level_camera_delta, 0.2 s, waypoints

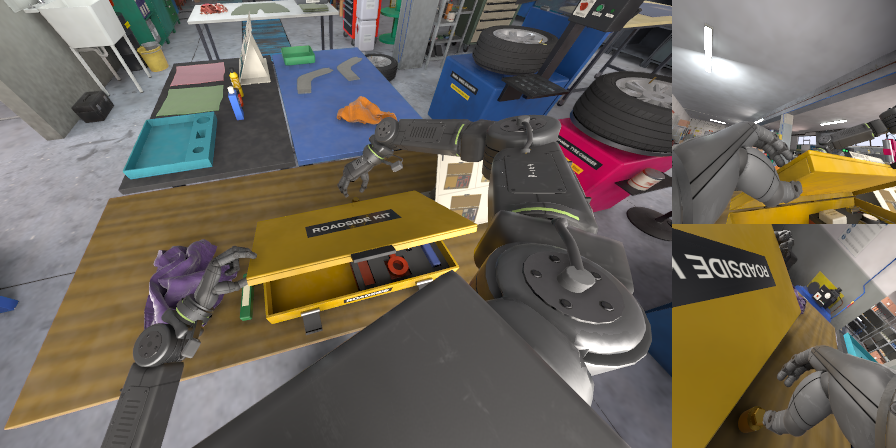R 57 517 507, -1 100 -1, -97 -1 -26, 39, tips 13 14 104, 20 65 105, 5 65 105, -9 34 56, -18 33 50. L -176 434 210, 85 26 47, 19 67 -72, 26, tips 13 -20 104, 20 -58 105, 5 -59 105, -8 -34 55, -18 -33 50. Base. Head -31 54. Camera 1411, 0 81 59, 100 0 0

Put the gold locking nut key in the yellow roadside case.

R506524512501499500499t500500500i500500500m500500500r500500500l500500500 L500499500500500500485t502496499i500500501m501501501r500500500l500500500 B500500500
